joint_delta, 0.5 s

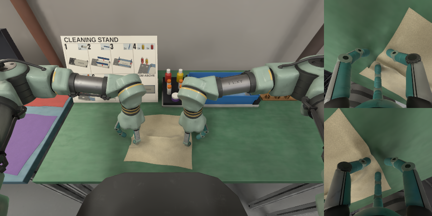R joints 91 27 -106 115 -125 99 28, 413 -119 18, -3 -12 -99, -87 -49 8, 38, tips 0 -28 147, 22 13 147, -24 14 147. L joints 89 28 -103 112 -126 102 24, 423 120 18, -4 12 -99, 86 -49 -9, 45, tips 0 31 147, 26 -15 147, -26 -15 147. Torso joints 355. Base. Head 0 48. Camera 105 0 537, 67 0 -75, 0 -100 0

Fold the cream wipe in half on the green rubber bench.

R493494499511496502516480t500510500i491495500m510494499 L494494499513497503516486t500499499i491505500m509505500 B500500500 E500500
